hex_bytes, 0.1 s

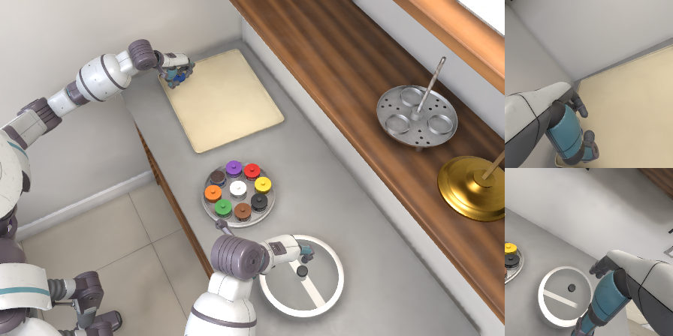R 62 1081 402, 0 100 0, 92 0 40, 119, tips 21 -14 152, 30 130 154, 6 130 155. L -285 1271 1239, 4 100 5, -64 7 -76, 18, tips 24 -31 133, 25 -85 135, 9 -54 93. Base. Camera 1353, 0 84 54, 100 0 0

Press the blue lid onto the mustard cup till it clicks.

8008008008008008000008008008008008008008008008006E475886F7FF7F878BD94800800800800800800800800800800800800
